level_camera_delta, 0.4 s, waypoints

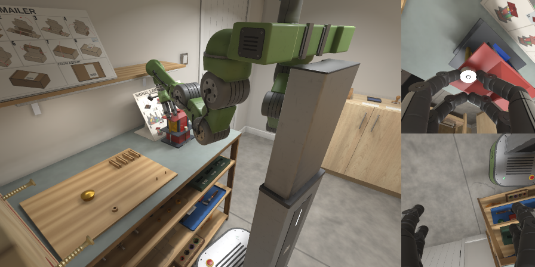R 525 546 1097, 0 100 0, -76 0 -65, 126, tips 18 -74 147, 18 74 147, -18 74 147, -18 -74 147. L -140 448 1031, 29 96 2, -7 0 100, 19, tips 19 17 147, 18 -18 147, -18 -7 143, -18 7 143. Base. Camera 635, 1 48 88, 100 -3 0

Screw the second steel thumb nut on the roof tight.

R500500500i500500500m500500500 L501498502500484500503t500502500i500497500m500498500r500502500 B500500500
